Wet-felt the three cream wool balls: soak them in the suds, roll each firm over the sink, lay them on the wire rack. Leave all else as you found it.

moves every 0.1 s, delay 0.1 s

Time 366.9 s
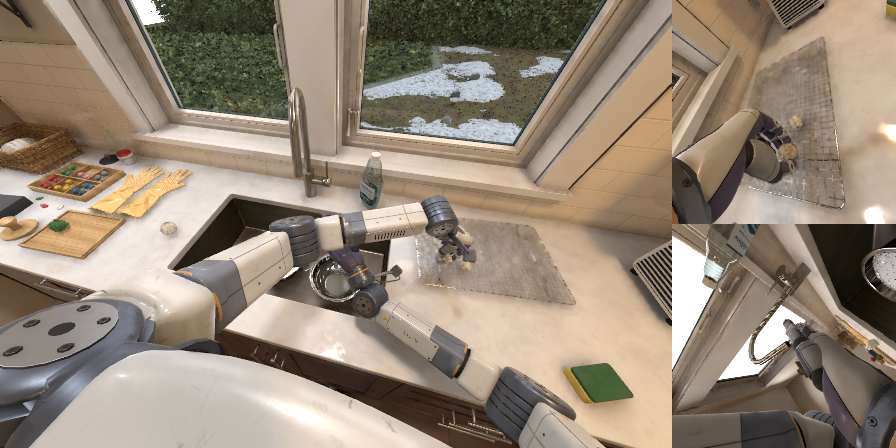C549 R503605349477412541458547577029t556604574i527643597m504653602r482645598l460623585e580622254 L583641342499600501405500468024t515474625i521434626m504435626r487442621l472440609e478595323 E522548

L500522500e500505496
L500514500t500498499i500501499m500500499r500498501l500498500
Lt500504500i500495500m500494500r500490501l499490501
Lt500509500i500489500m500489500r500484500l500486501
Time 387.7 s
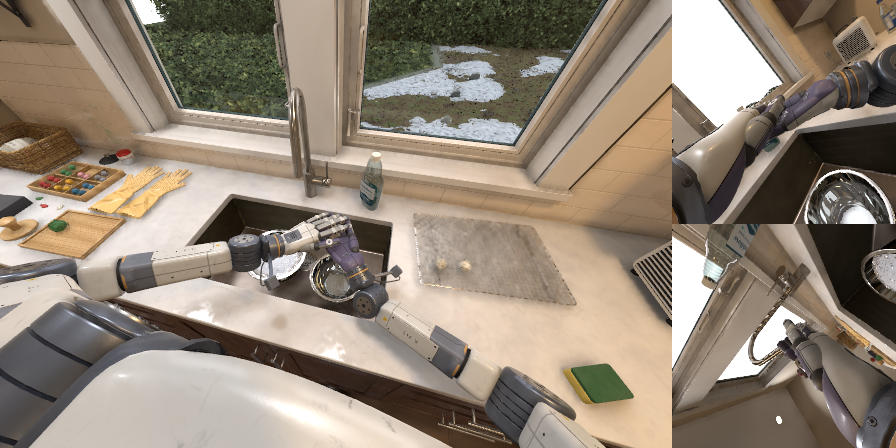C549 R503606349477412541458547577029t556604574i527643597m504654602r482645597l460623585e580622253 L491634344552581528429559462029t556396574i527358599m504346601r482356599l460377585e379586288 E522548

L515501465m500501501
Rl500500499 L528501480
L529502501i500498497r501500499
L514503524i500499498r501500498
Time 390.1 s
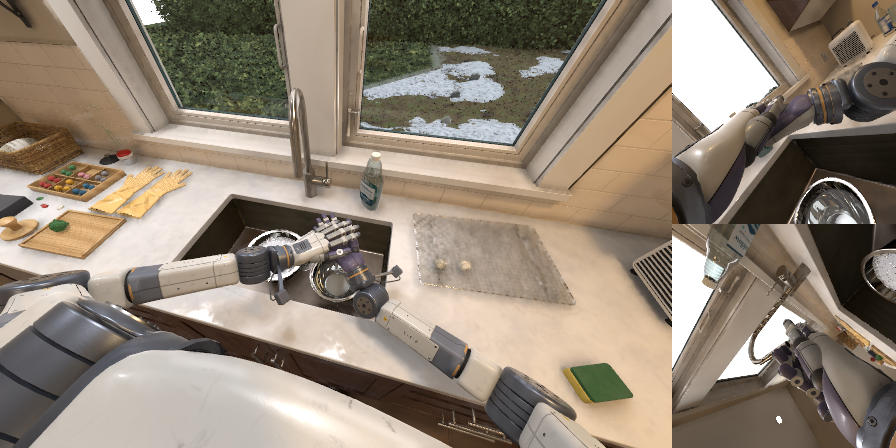C549 R503605349477412541458547577029t556604574i527643597m504653602r482644598l460623586e580622254 L499634339552581528429559462029t555396574i527356597m504347602r482354596l460377585e381592287 E522548

Rl500500499 L470501517
L475501492
L488502472m499501502r500499499
Rr500500501 L510502465
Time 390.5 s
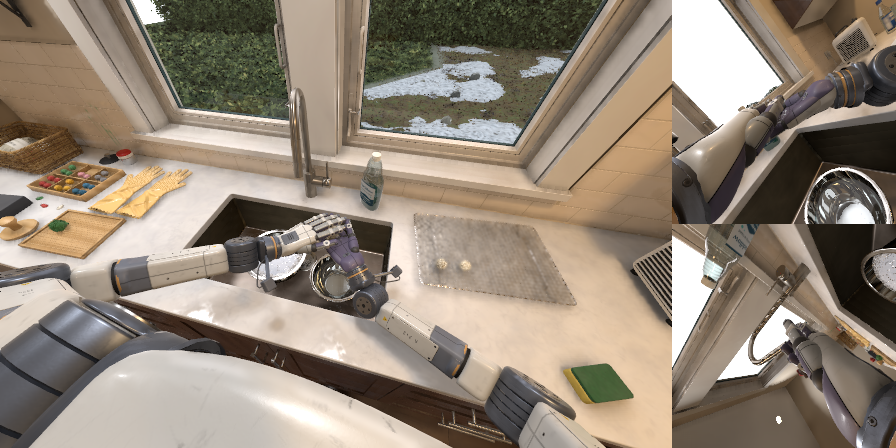C549 R503606349477412541458547577029t556604574i527643597m504654602r482645597l460623585e580622254 L490634343552580528429559462030t555396574i527356597m505345600r483356598l460377585e378586286 E522548

L525502472m500503503
L529502495i500499498r500501501e514514517
Rr500500499 L523502515i500498497m500502502
L512502518i500498497m500499500r500503504
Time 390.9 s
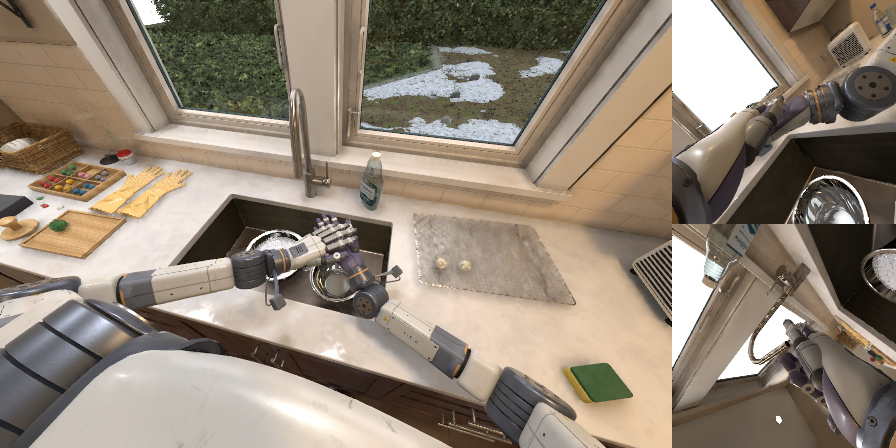C549 R503605349477412541458547577029t556604574i527643597m504653602r482645597l460623585e580622254 L498634336552580528429559462028t555396574i526358599m504348603r482353595l460377585e380592284 E522548

Rr500501498 L504502509m500499499
Rr500501498 Li501498497r500503503
Rr500502497 Lm500499499
Lm500498498r501502502
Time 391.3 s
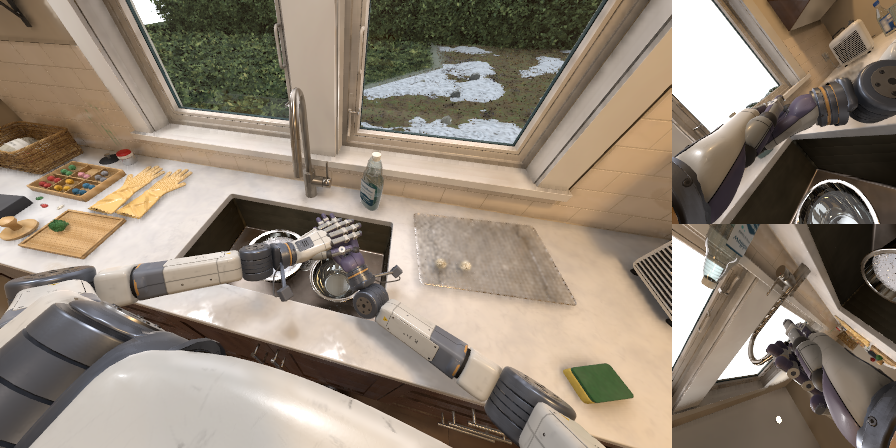C549 R503606349477412541458547577029t556604574i527643597m504653602r482643600l460623585e580622254 L500634339552580528429559462028t555396574i526359600m504348604r482356598l460377585e383592289 E522548

Rr500503497 L499502502m500498497
L491502513m500499498r501500501
Rr500503497 L480502525m500501499
Rr500502497 L472502518m500502501
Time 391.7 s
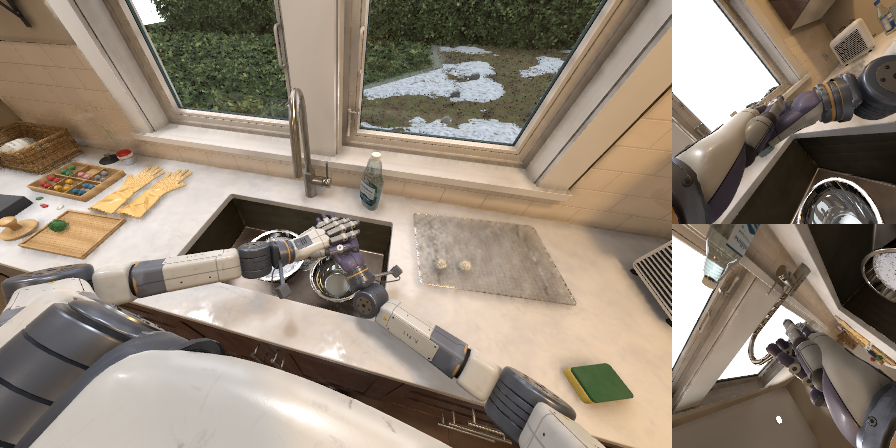C549 R503605349477412541458547577029t556604574i527643597m504654602r482645598l460623585e580622254 L498634342552581528429559462029t555396574i527359600m505344599r483355598l460377585e382591289 E522548

L470502500m500503503
L484502478i499497496m500503503r499499499
L503502465m499503503
Rr500501497 L521502470m499502503
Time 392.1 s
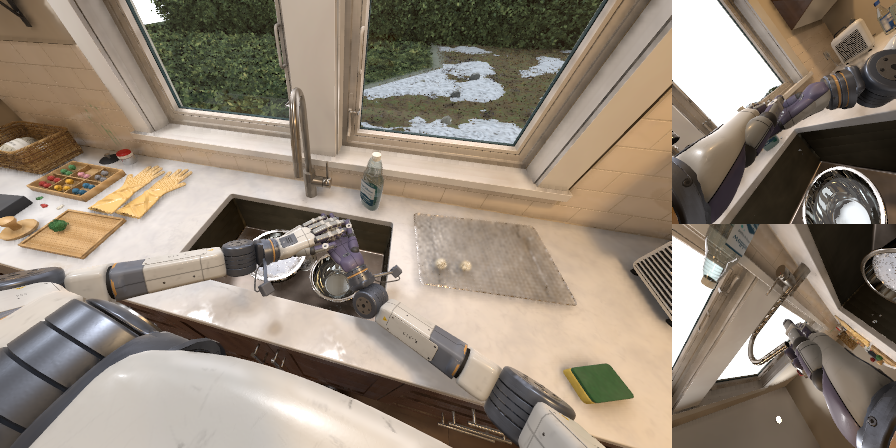C549 R503606349477412541458547578029t556604574i527643597m504653602r482645598l460623585e580622254 L490634340552580528429559462029t555396574i527357598m505347600r482355598l460377585e378586284 E522548

Rr500502497 L530502487i500498497r501499499
Rr499502496 L524502511i500499498
Rr499502496 L508503531i500498497m500499500
Rr499502496 L487503534i500498497m500498499r502503503
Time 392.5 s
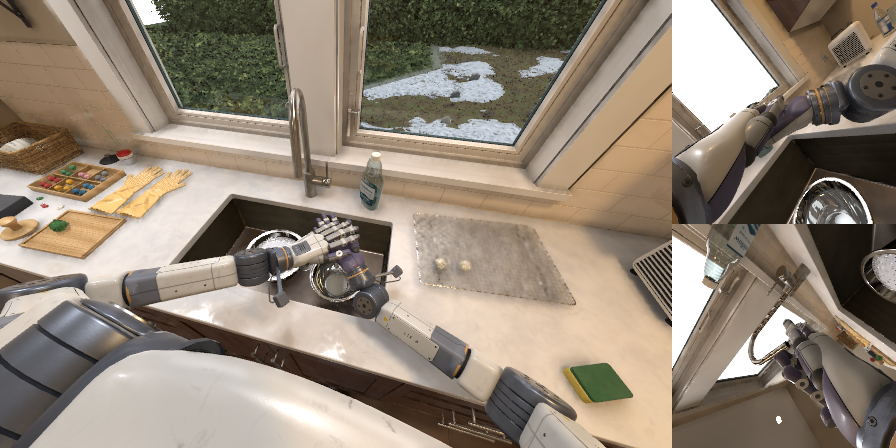C549 R503606349477412541458547577029t556604574i527643597m504653602r482644599l460623585e580622254 L499634338552580528429560462028t555396574i526359600m504348603r481352593l460377585e381592285 E522548

Rr500501498 L472502525
L472501501r501503502
Rr500502497 L481502479i500497496m500502502r500501501
Rr501502497 L501503466i499498497
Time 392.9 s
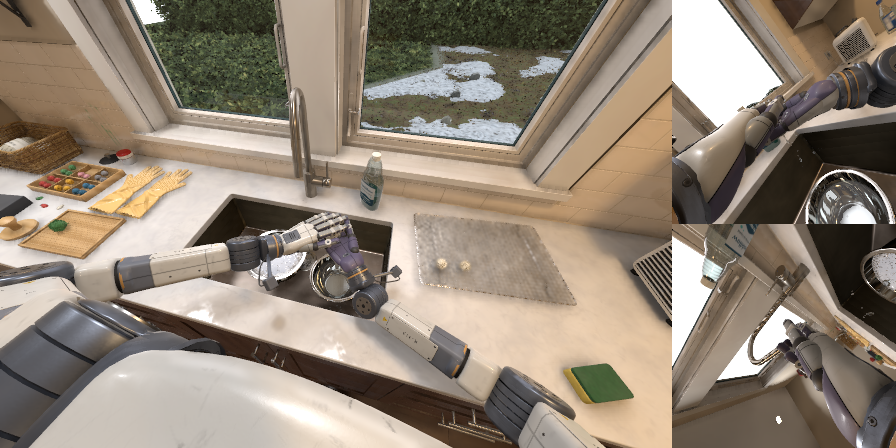C549 R503606349477412541458547577029t556604574i527643597m504654602r482644599l460623585e580622254 L491634344552580528429560462030t555396574i528357598m504345600r483356597l460377585e379586287 E522548

L519503467m500503503r499499500
Rr500502496 L528503486
Rr500502496 L526503510i500499498m500503503
Rr499504493 L509503528r501503504
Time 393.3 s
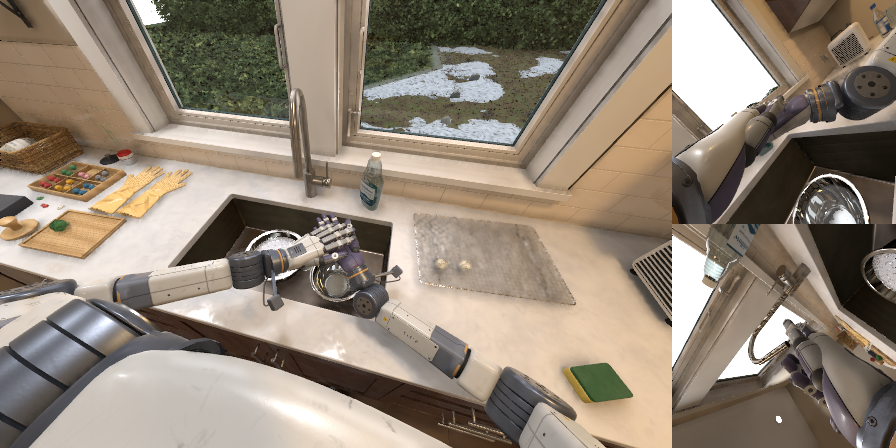C549 R503605349477412541458547578029t556604574i527643597m504653602r483644599l460623585e580622254 L497634335552580529429560462029t555396574i526358598m504347602r481352594l460377585e379592283 E522548

Rr499503495 L490502536r502504505
Rr499501498 L474502524r502504504
Rr500501498 L469501505r501502501
L480502481i500497496r500499499
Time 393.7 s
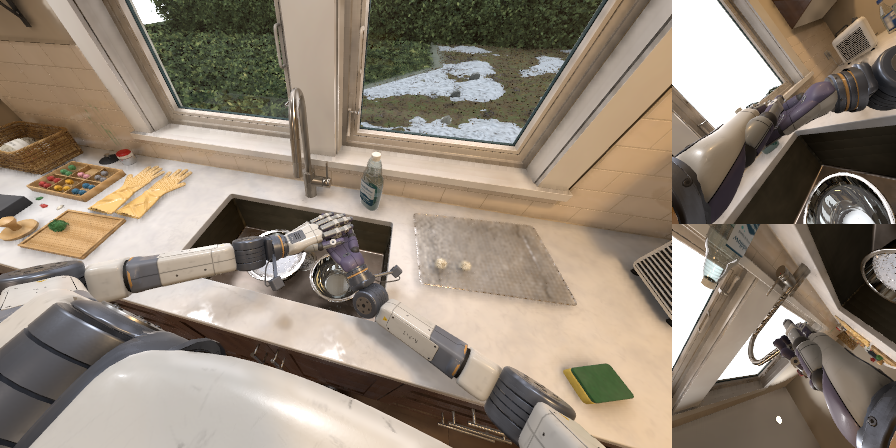C549 R503606349477412541458547577030t556604574i527643597m504654601r482644599l460623585e580622253 L493634345552580528429560462028t555396574i527358598m505347602r483357599l460377585e380588289 E522548

Rm500499501 L498503466
L518503468i499498497m499500501r500499499
Rr500502497 L530503482m499501502
Rr500503495 L525502507i500499498
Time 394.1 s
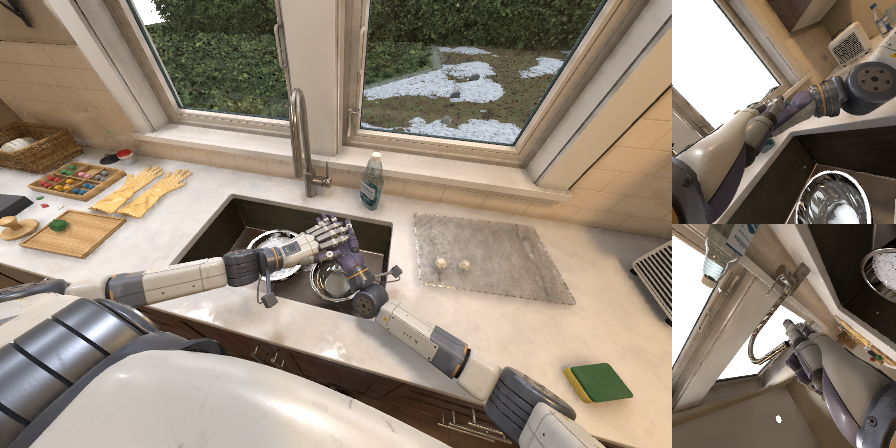C549 R503605349477412541458547578029t556604574i527643597m504653602r483644599l460623585e580622254 L494634335552580528429560462029t555396574i527357598m505346602r482353595l460377585e378590281 E522548

Rr500503494 L512502527
Rr500502496 L491502534i500499498m499501501r501503504
Rr500501498 L475502528
L471502506r500501501
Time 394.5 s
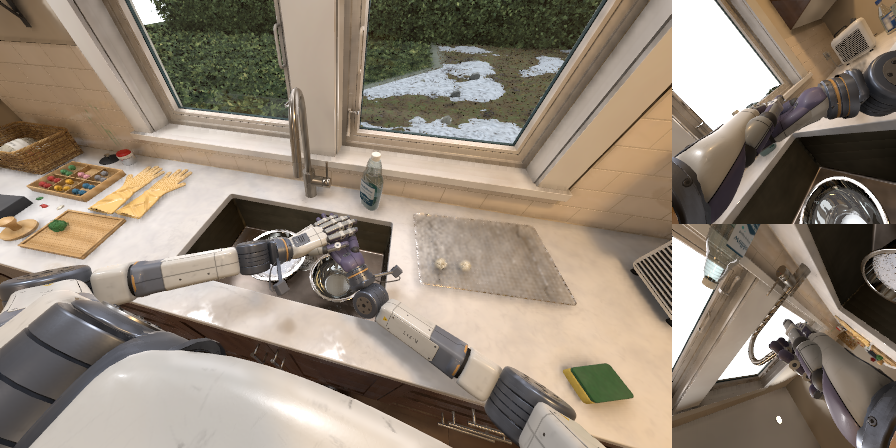C549 R503606349477412541458547577029t556604574i527643597m504654601r483644599l460623585e580622253 L496634344552580528429559462028t555396574i526359600m504346601r482356598l460377585e382591288 E522548

Rr499502497 L478503483i500497496r500499499
Rr499503496 L497504468i499497496
Rr500503496 L516503465
Rr500502496 L527502481m500503504
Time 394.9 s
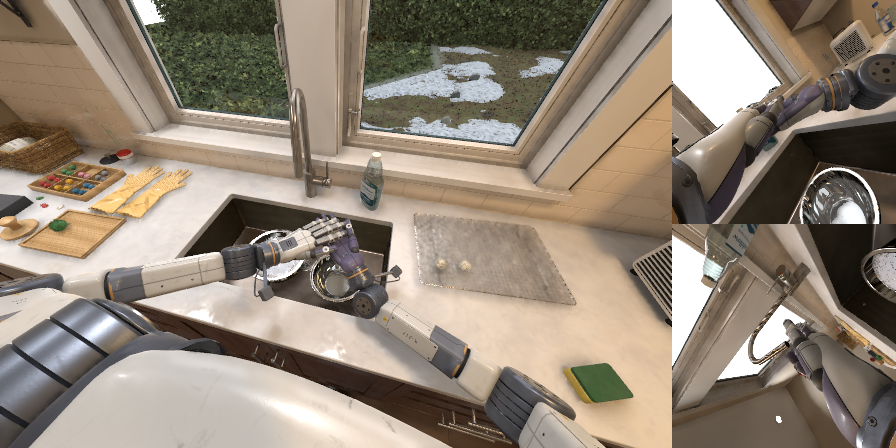C549 R503605349477412541458547577029t556604574i527643597m504653602r482644599l460623585e580622254 L491634338552580528429560462030t555396574i526357598m504345600r482354597l460377585e377587283 E522548

Rr500502496 L528502504i500499498m500503504
Rr500502495 L513502525r501503504
Rr500502497 L494503536m501501501r501504504
Rr500501498 L476503528r501503504
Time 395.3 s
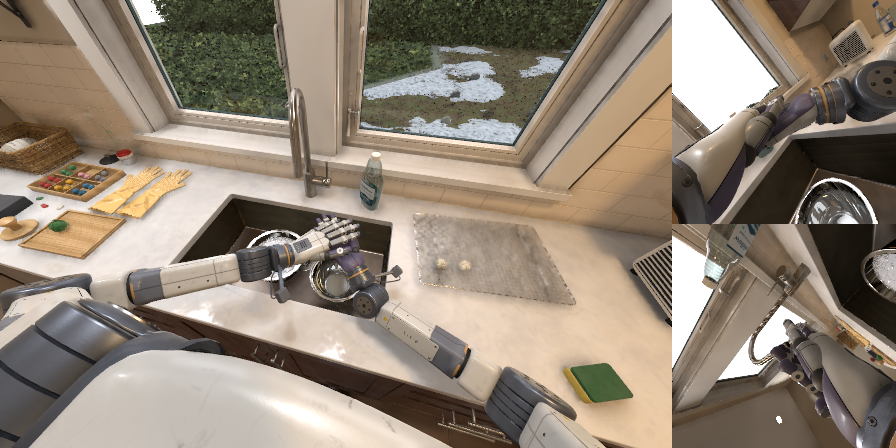C549 R503606349477412541458547577029t556604574i527643597m504653602r482646597l460623585e580622254 L498634340552580528429560462028t555396574i526359600m504347603r482354596l460377585e382594286 E522548

Rr500499501 L469502510m500501501r500501501
L478502485r500499499
Rr500499502 L495502467i500498496
L515503466i500498497
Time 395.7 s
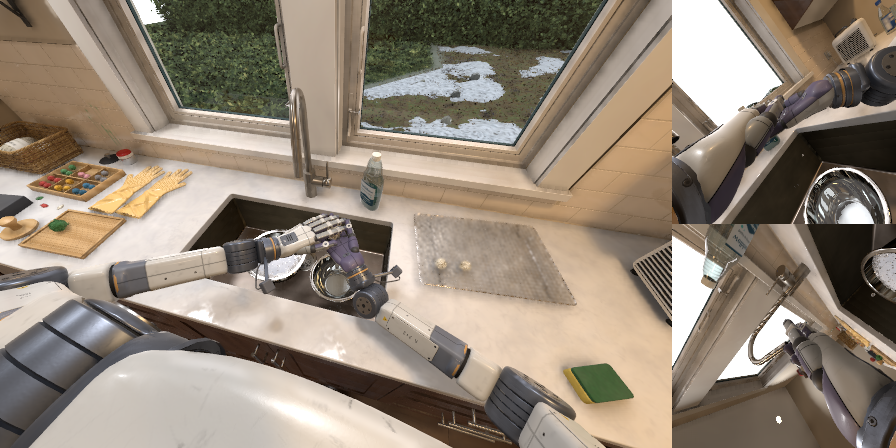C549 R503606349477412541458547577029t556604574i527643597m504654602r482646596l460623585e580622254 L490634342553580528429560462029t555396574i527358599m505346602r483356598l460377585e378587285 E522548

Rr501498502 L528502478
Rr501498502 L527502503i500498497m499502502
L516502524
L495503534m500499499r501503504
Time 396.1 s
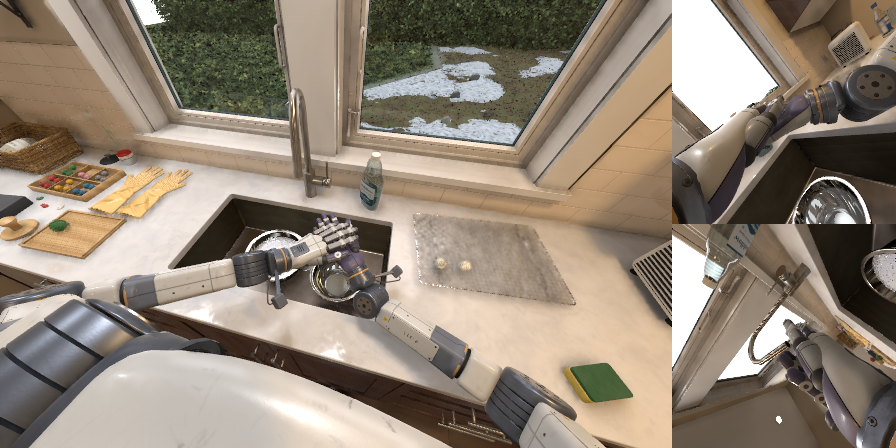C549 R503605349477412541458547577029t556604574i527643597m504653602r483644598l460623585e580622254 L498634337552580529429560462028t555396574i526358599m504348603r482353595l460377585e381594283 E522548

Rr500501499 L478502532r501503504
L477502520
L487502509r500500499
Li499498497r500499499
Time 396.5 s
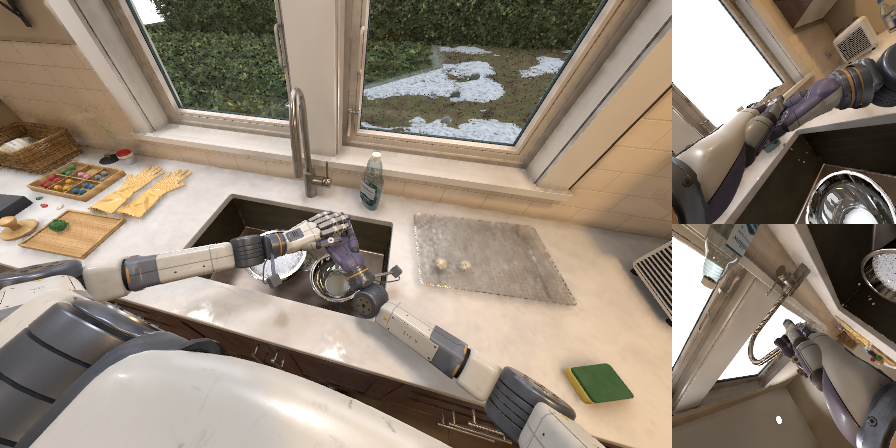C549 R503606349477412541458547577030t556604574i527643597m504655600r483645597l460623585e580622254 L493634347553580528429560462029t555396574i528357598m505346601r483356599l460377585e380588289 E522548

Li499498497
Li499498497m500501501
Rm500498503 Li499498496
L493502492i499498496m500502501
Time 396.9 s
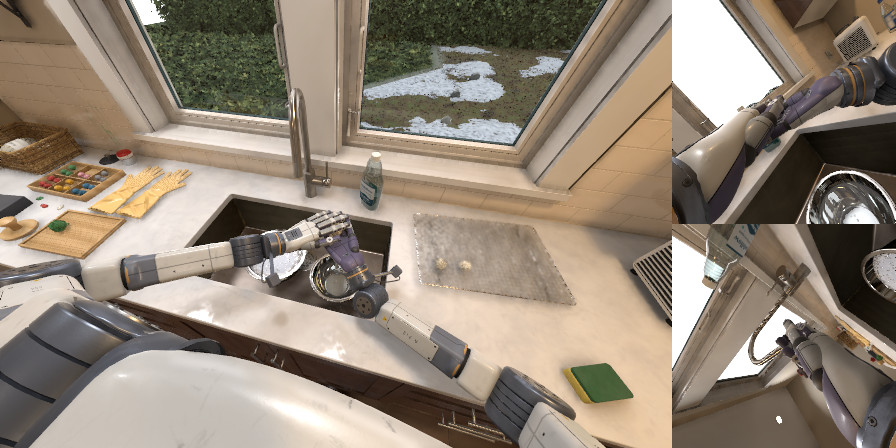C549 R503606349477412541458547577030t556604574i527643597m504655600r483645597l460623585e580622254 L492634347553580528429560462030t555396574i528356596m504346602r483355598l460377585e380587289 E522548

Rm500497504 L487502480i498498496
L495503468i498498495
L511502463i499497494m499501502
Rm500499501r500499501 L525501475i501498496
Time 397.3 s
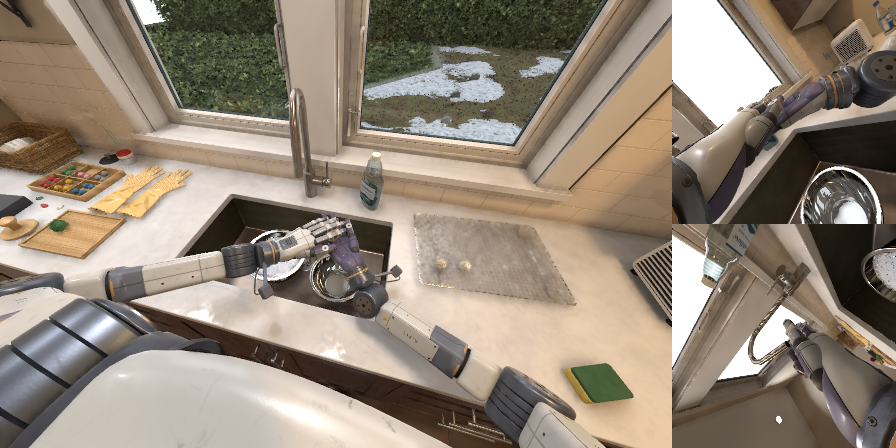C549 R503605349477412541458547577029t556604574i527643597m504652604r483646596l460623585e580622254 L491634339552580528429559462030t555396574i526355595m505346600r482354596l460377585e377587283 E522548

Rm500501499 L530502496i501499499r501502502e516518514
Rm500501498 L519502519i501500500m500499500e514505527
Rm500501498 L500503535r502504505e506489529
L480503532m501500499r502504504
